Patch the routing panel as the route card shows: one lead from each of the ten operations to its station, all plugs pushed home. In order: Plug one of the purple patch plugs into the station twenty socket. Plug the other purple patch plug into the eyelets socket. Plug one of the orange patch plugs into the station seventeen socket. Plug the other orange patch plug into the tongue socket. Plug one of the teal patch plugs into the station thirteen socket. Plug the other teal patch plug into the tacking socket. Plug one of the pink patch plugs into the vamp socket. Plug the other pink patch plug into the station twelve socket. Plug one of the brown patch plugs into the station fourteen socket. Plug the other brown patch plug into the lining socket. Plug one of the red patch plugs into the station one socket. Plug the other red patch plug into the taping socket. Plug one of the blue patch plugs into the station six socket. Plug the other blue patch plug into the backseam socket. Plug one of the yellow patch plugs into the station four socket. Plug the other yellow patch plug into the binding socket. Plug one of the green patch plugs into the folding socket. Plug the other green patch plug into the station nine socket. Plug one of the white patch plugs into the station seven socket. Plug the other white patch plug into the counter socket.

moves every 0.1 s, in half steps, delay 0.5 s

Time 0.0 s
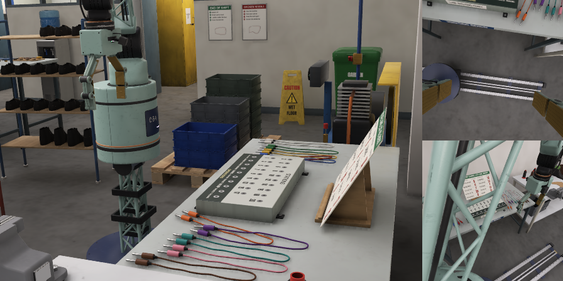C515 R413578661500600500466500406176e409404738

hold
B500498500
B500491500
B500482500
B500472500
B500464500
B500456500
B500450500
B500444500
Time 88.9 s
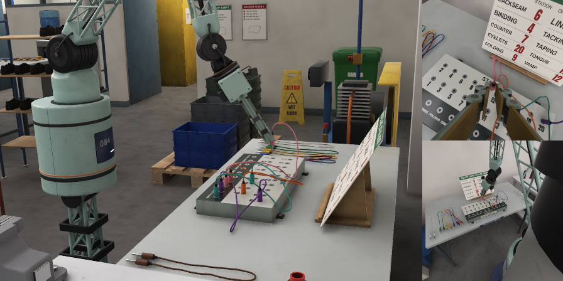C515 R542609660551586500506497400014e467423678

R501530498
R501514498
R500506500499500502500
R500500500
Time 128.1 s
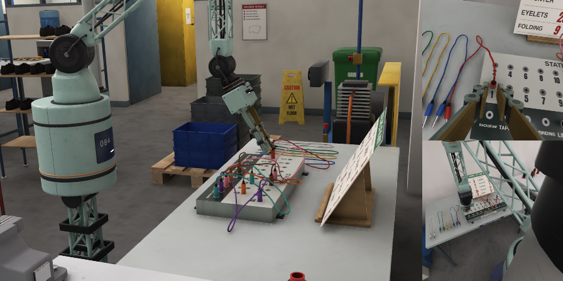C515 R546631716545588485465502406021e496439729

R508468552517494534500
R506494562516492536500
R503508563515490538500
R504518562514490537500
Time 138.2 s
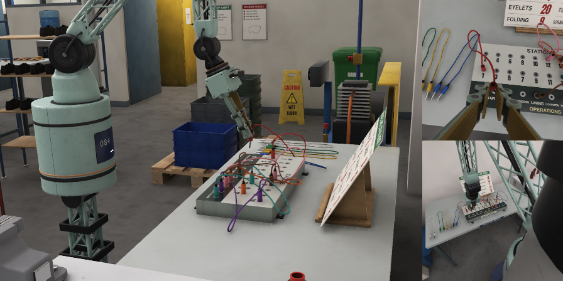C515 R528619711542590488464505407014e482425721

hold
hold
R504514500
R506528500
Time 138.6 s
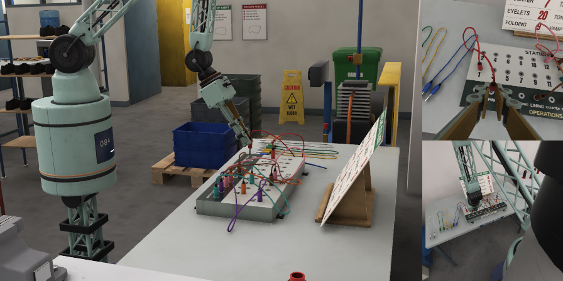C515 R527625710548586483466500406014e492435724

R506530502
R499524502
R497520501
R500524500500500500500
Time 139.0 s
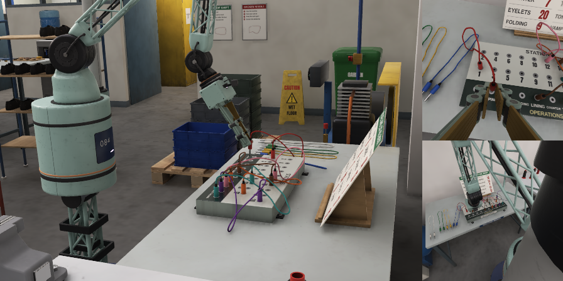C515 R527626711548586483466500406014e492435724

R499524502
R499530502
R502526501
R502526501
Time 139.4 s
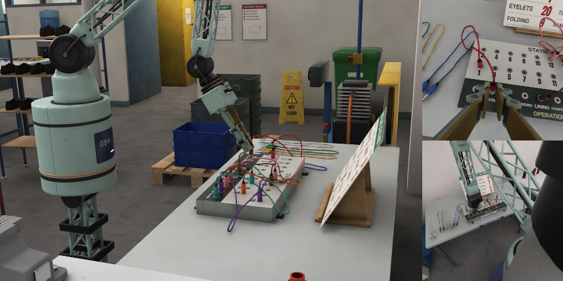C515 R528631711548586483466500406014e497441725

R502526501
hold
R501504503
R501498503
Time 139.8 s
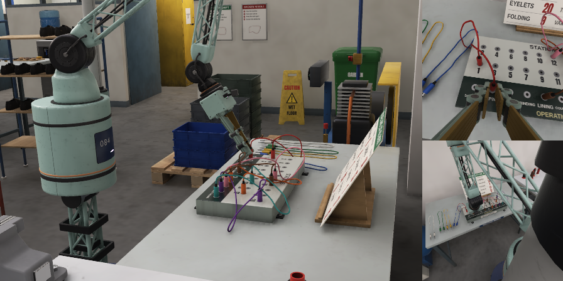C515 R528635710549585482466500406014e501446725

R501496503
hold
hold
R501496503501500498510
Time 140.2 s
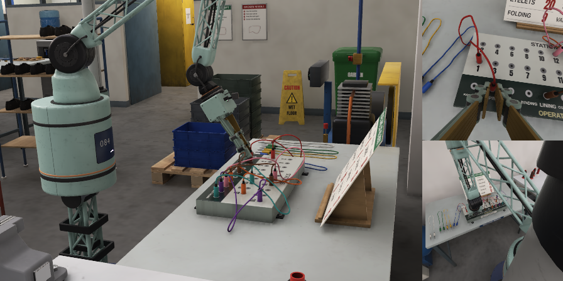C515 R528637710549585482466500406014e503448725

R501496503501500498507
hold
hold
hold
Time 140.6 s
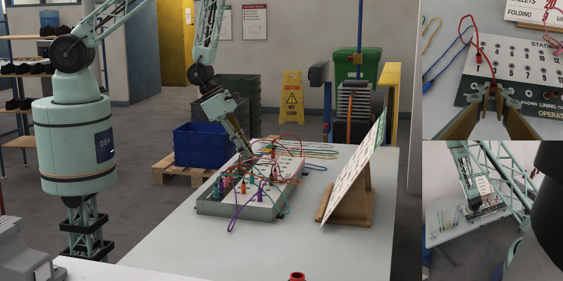C515 R528637710548586482466500406014e502448725

hold
R496488500501500503500
R488468504505504504500
R483446504510510508500
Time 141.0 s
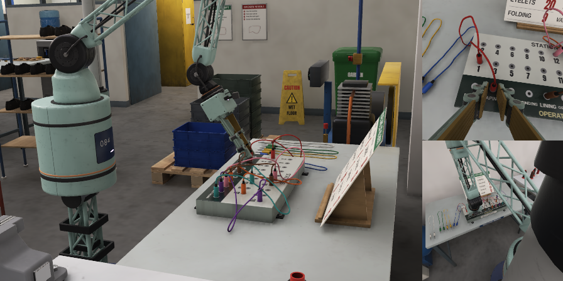C515 R528637711548586482466500406021e502448725

R488434504516516515500
R497428503520522521500
R501422503522524521500
R511424511524522522500
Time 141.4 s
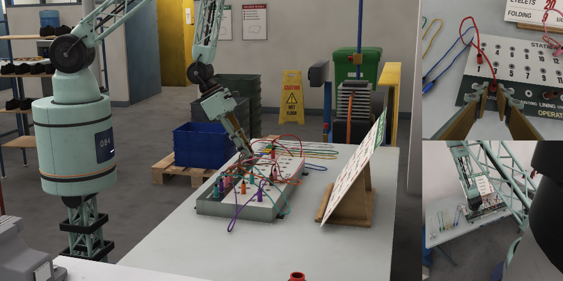C515 R527634711547587483465501406021e499443725

R523434530525518525500
R534454552526512527500
R541478565527508530500
R549494568524506533500
